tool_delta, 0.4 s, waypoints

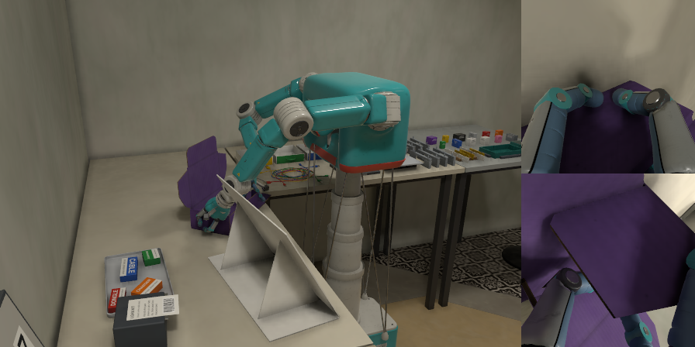R -91 678 1605, -32 55 -77, -21 -84 -50, 0, tips 0 -7 122, 98 0 107, 0 4 122, -88 0 112. L -197 693 1420, -55 78 30, -81 -41 -41, 18, tips 0 15 123, 15 0 121, 0 -16 122, -16 0 120. Base. Camera 1538, 0 34 94, 100 1 0

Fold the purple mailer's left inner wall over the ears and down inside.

R499500501500500500500t500502498i501500499m500496498r503500502 L504498508500500499494t500500500i495500501m500505501r505500501 B500500500
